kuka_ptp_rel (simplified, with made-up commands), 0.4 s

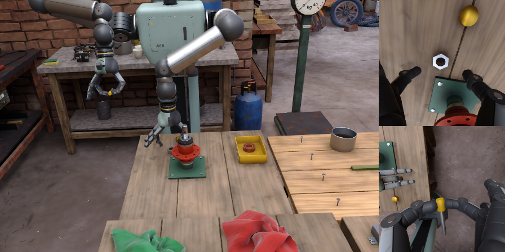R joints 137 55 -120 139 -74 8 -99, 437 -246 1040, 28 0 -96, -1 -100 -1, 7, tips 0 -15 127, 23 78 145, 0 10 131, -23 78 145. L joints 100 4 -118 95 -62 8 98, 476 -16 836, 0 1 -100, -13 99 1, 72, tips 0 46 145, 23 -101 131, 0 -44 147, -23 -102 129. Torso joints 711. Base. Camera 1661 84 1544, -88 -2 -47, 1 100 -5

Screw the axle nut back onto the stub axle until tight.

R: PTP_REL {A1 -0.04, A2 0.01, A3 -0.03, A4 -0.04, A5 0.02, A6 -0.04, A7 -0.05}
R: GRIP(0.0)
L: PTP_REL {A1 -0.88, A2 -0.62, A3 -0.61, A4 -0.13, A5 0.67, A6 -0.87, A7 0.48}
L: GRIP(72.5)
